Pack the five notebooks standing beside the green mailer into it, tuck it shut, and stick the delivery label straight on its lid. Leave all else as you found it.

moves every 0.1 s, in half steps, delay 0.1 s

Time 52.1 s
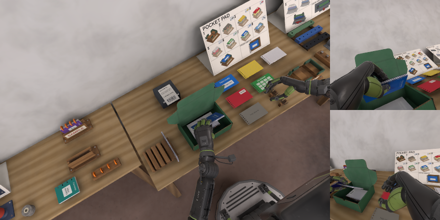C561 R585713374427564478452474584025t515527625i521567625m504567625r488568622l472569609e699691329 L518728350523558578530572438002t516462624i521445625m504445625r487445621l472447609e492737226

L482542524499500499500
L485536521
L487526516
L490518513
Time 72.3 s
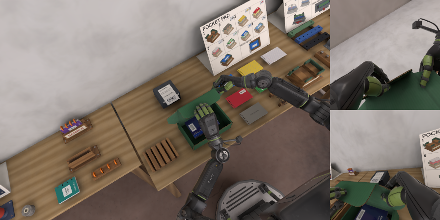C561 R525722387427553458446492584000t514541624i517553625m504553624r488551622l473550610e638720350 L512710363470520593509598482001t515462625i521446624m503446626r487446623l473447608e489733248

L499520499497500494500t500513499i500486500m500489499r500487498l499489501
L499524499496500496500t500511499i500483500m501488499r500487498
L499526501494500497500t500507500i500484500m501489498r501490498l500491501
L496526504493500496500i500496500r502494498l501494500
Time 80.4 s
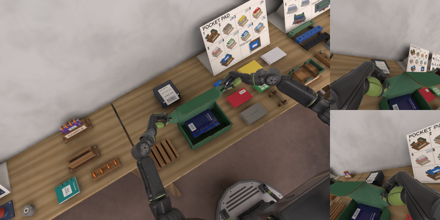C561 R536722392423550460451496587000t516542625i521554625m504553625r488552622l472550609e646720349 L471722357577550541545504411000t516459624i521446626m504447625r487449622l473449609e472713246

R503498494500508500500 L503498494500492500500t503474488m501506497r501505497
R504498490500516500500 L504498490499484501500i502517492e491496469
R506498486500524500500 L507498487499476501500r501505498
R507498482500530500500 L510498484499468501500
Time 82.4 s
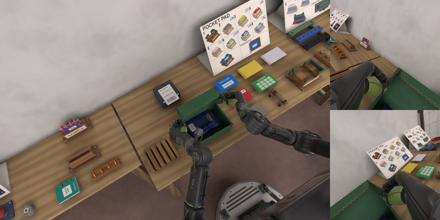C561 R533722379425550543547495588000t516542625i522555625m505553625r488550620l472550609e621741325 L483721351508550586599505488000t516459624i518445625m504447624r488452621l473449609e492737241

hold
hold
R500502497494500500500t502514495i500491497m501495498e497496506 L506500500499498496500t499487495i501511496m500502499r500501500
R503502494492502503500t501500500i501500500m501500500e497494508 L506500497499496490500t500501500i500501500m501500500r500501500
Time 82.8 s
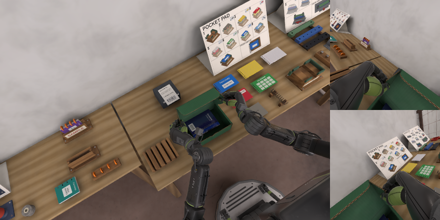C561 R533722378425549543547495588000t515542625i519555626m503552625r488550621l472550609e621741325 L483721351507550586599505489000t516459624i518445625m504447624r488452621l473449609e492737242

R501502490492498503500t500498500i500503500m500502500r500502500l500502500 L511500494497502492500t500502500i500498500m500498500r500498500l500498500
R499500484496492501500t500497500i500505500m500504500r500504500l500505500 L517500494499508496500t500504500i499496500m500496500r500496500l500495500
R496500482499488499500t500490499i500510499m500510499r500514501l500512500 L518500496500512500500t500510499i500490499m500489500r499485500l500485500
R494500483500486500500t500479499i500518499m500518500r500521501l499522501 L518498499500514500500t499519500i501480499m500481500r500477500l500481500
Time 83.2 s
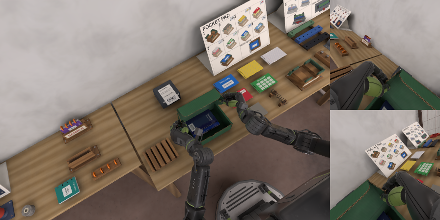C561 R533722377423550541547500588003t516539625i520559626m503556626r488552621l472552609e621741325 L485721350510550586599500488003t516462624i518442626m504445625r488450621l473447609e493737241

R493500487500484500500t500482499i501519498m500517498r500517500 L517498500499516499500i501482498r500481500
R491498489500482500500i501517498m501517498r500511500l500511500 L516498501500518500500i502485498m500487500r501488500l501490500
R491498492500480500500m502511498l501506499 L513500504499520501500i503492499m500493500l500493500
R493498493500480500500i501505500m503506500r500502500 L513500504500520500500t500501500i503497500r500498500
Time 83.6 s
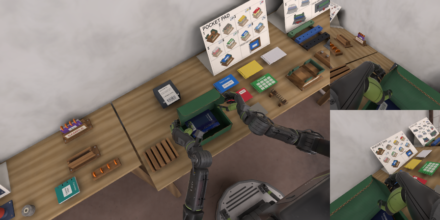C561 R531722373419550531536500593043t515520624i520580624m503576624r488572622l471573610e624741326 L489721350520550584597500477041t515479624i519421624m504425625r488428621l473428610e490736238

R494498494500482500500t500500501i501500501m501498501e521490518 L511498503500518500500i503501501m500499501
R494498494500482500500i501496501m500493502 L511498503500518500500i502504501m500501501
R496498496500480500500i501493501m499492501 L508496503500518500500i501507501m500503501
R500500497500480500500i500492501m499492501 L506496500500518500500i501509501m500504500
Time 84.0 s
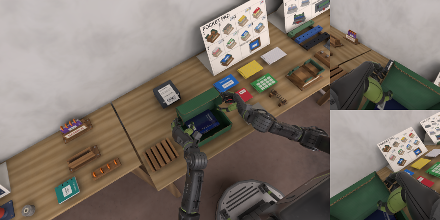C561 R530722372416550520523500597049t515519624i521586624m505580625r488575622l472576609e629739329 L491722351532550580593500463047t515480624i522416624m504421625r488426621l473424610e486733235

R508498500501484499500i500491501m499494500 L497496494501516501500i500511500m500504500
R517498503501486499500i500491500m500499500 L491496489500516503500i500512500
R527498507503480497500i500491500 L482496482500520506500i500510500
R537496511506474497500i500492500 L472494477501526507500i499507500
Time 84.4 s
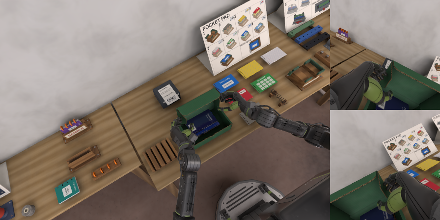C561 R531722372414551510511499599041t515520625i521580625m504572625r488575622l472576609e635738332 L490722349541551576588501452041t515480624i522423625m504426626r488426621l473424610e482728231

R541494518510470496500 L463492477501530510500
R541494524511468494500 L459492482501532513500i499502499
R541492530513468493500 L456492485503532514500i500500499
R538492530514468494500i500502500e572432538 L455492486503532514500i500497500
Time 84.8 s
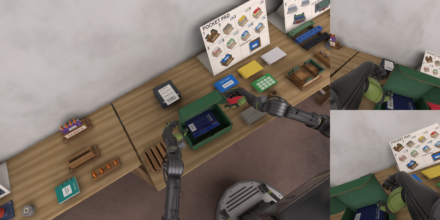C561 R539722375416553494488493599039t515520625i521573626m504573625r488575622l472576609e651730338 L483721345553554566575507434037t515480624i521430625m504426626r488426621l473424610e472714222

R530492530514468494500i500501500 L458490492503530517500
R518492530516468493500i500501500 L465488502503530520500i500497501
R503488531518470493500 L477488517503530520500
R487486533520472491500 L487488530504530521500
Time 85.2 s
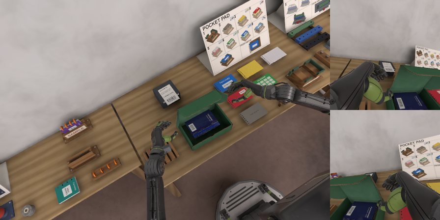C561 R545721381422559481464483592039t515520625i521573626m504574625r488575622l472576609e663715347 L474720343560560554556517419039t515480624i521427625m504426626r488426621l473424610e466704222

R480488531521472490500 L489488534504528524500
R480488528521472490500 L489486534504526524500
R485486524520476491500 L492486528504524521500
R486486520517480494500 L494488523504522518500
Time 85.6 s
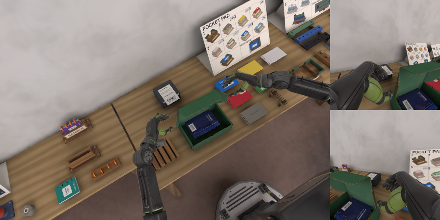C561 R542719389431568475444473578039t515520625i521573626m504574625r488575622l472576609e659705354 L470718350560568543533528410039t515480624i521426626m504426626r488426621l473424610e467707235

R490490513513484496500 L497490517503516514500
R493494507510488496500 L499492513503510508500
R497496503
hold
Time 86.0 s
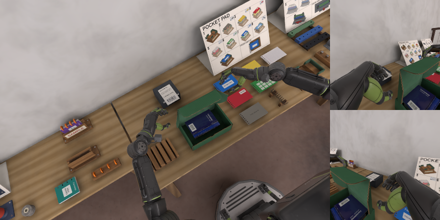C561 R539718392437573473434468568039t515520625i521573626m504574625r488575622l472576609e654703357 L469716355557573537518533407039t515480624i521426626m504426626r488426621l473424610e468706244

L500498497499500501500
L501498499
hold
R501498499 L504498499
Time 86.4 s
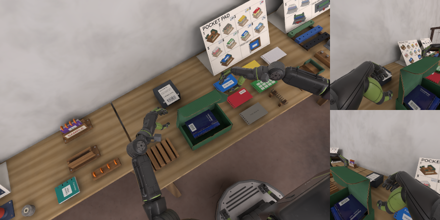C561 R539717393437573474433467567039t515520625i521573626m504574625r488575622l472576609e654703357 L468716355557573537517533407039t515480624i521426626m504426626r488426621l473424610e468706245

R491498492 L511498503
R482498484 L521500507
R476496479 L531502511
R473496476 L535502513
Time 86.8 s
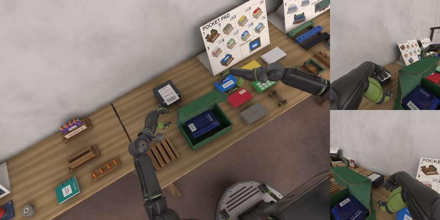C561 R537718391437573474434467567039t515520625i521573626m504574625r488575622l472576609e652703357 L471717356557573537517533407039t515480624i521426626m504426626r488426621l473424610e468706245

R473498476 L535500510501502499500
R476498476e483500503 L534500508
R479498476501502501500e486500503 L533500504
R484498476 L530498501
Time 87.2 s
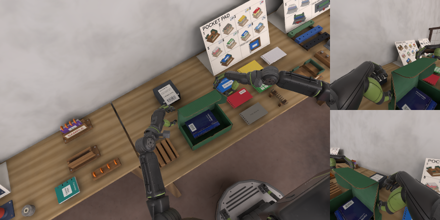C561 R531717386437573474433467567039t514519625i521573626m504574625r488575622l472576609e649703358 L478717358558573536517533407039t514480624i521426626m504426626r488426621l473424610e469708246

R489500477t501501499 L524498499
R489500480 L523500497501500501500
R496504476503500503500 L523504489504500501500t502500500e499502484
R504508470504500504500t503501500 L523508480506500503500t503500500
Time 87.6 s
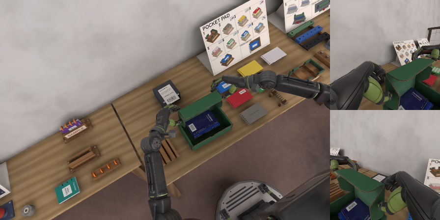C561 R528718382437573475434467567039t513519624i521573626m504574625r488575622l472576609e647704358 L483718358557573537517533407039t513480624i521426626m504426626r488426621l473424610e469709245

R513514467506500503500 L523514472507500504500
R515520465507500504500t504501501 L520518469507500504500
R515524467509500506500 L517522469507500504500
R515526470507500504500 L518526470508500503500t502500500
